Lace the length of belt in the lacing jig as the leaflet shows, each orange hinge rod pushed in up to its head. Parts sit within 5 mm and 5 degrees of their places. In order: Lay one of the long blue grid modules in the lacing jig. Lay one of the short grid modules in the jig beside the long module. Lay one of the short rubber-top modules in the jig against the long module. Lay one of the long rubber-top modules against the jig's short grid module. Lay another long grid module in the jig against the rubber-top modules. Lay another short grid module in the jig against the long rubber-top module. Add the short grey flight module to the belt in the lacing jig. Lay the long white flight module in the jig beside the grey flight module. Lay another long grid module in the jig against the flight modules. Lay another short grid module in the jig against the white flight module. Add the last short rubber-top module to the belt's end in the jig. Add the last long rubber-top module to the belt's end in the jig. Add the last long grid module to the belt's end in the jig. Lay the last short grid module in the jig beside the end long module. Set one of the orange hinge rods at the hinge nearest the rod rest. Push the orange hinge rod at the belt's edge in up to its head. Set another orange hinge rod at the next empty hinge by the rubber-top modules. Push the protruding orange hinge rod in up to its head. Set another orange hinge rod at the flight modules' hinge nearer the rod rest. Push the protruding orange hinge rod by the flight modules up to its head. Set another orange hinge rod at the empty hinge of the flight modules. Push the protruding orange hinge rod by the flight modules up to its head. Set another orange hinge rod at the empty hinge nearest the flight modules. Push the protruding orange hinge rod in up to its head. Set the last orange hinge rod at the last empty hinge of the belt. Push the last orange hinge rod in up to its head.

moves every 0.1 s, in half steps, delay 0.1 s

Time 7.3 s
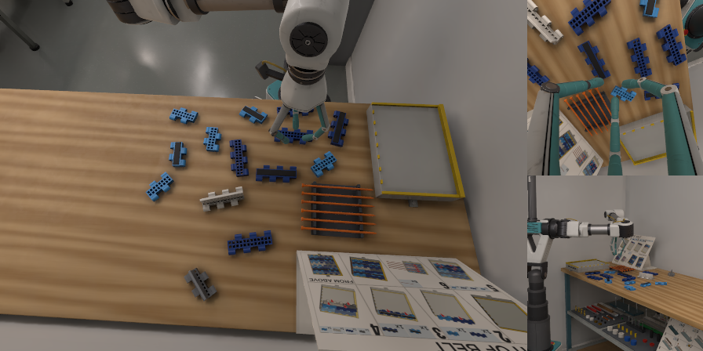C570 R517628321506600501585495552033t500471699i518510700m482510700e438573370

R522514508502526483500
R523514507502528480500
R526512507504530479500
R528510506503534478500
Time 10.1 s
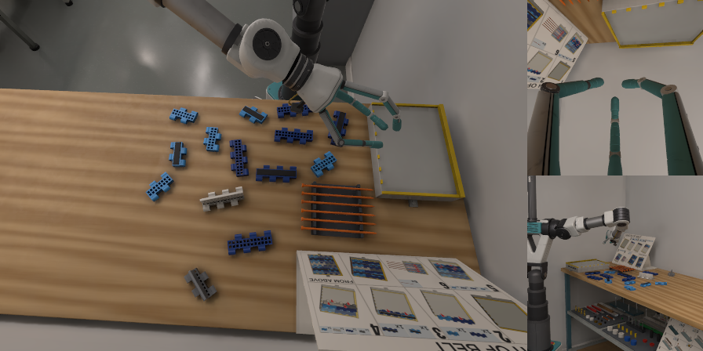C570 R560608313587539470545462581033t500471699i518510700m482510700e427553388

R524518604475434504500e499540486
R527518611487434506500e504550476
R526524612495436509500e512556467
R515538606498440517500e518556462
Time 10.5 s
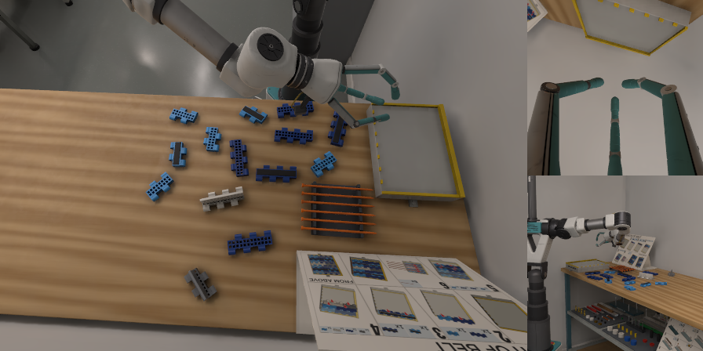C570 R564611333592539499511476596033t500471699i518510700m482510700e427559386

R499556595500444526500e520558461
R484570579501450533500e524556460
R470576568500456541500e524548463
R458568562499462547500e523536468
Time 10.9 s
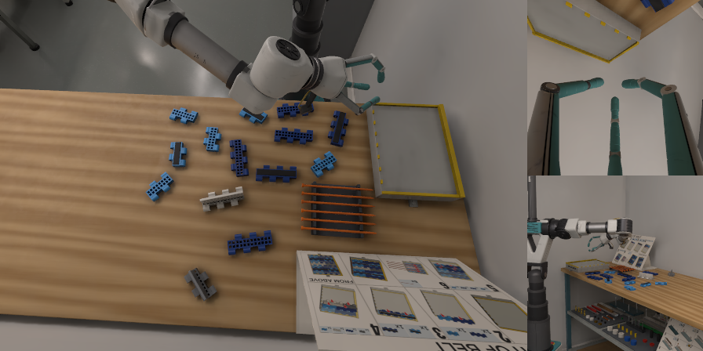C570 R564620348583549525486476596033t500471699i518510700m482510700e430569380

R449552558497470554500e517524476
R440538553494480556500e515516483
R436530538489488557500
R432526521487496557500
